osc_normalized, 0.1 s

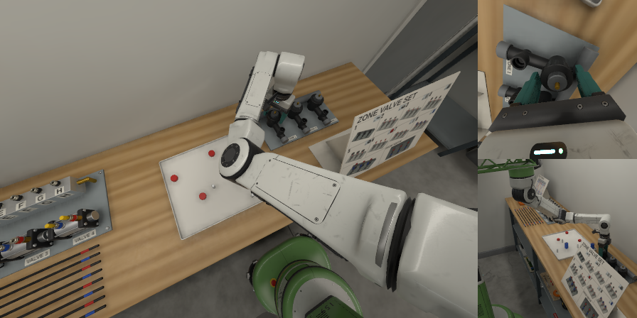R 799 -166 66, 0 0 -100, 88 47 0, 68. Base. Head -28 68. Camera 493 168 629, 33 -18 -93, -47 -88 0

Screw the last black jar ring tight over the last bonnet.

[0.000, 0.000, 0.000, -0.001, 0.000, 0.326, -0.44, 0.000, 0.000, 0.000, 0.000, 0.000]
